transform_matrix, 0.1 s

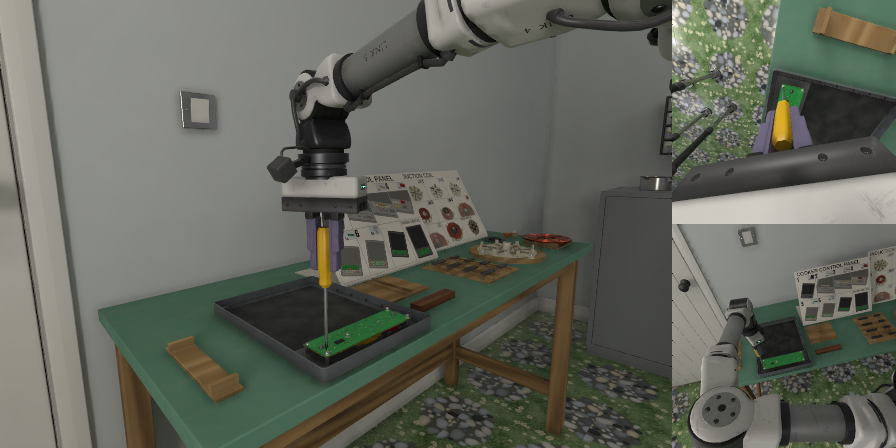R 734 120 163, 0 -1 -100, 100 0 0, 19. Base. Camera 529 595 299, 36 -92 -16, -93 -37 -2
matrix: 0.005 1.000 0.002 0.734 1.000 -0.005 -0.006 0.120 -0.006 0.002 -1.000 0.163; gripper: 0.019
base: 0.000 0.000 0.000

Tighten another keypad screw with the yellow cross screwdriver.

matrix: -0.091 0.996 0.002 0.734 0.996 0.091 -0.006 0.120 -0.006 0.002 -1.000 0.158; gripper: 0.009
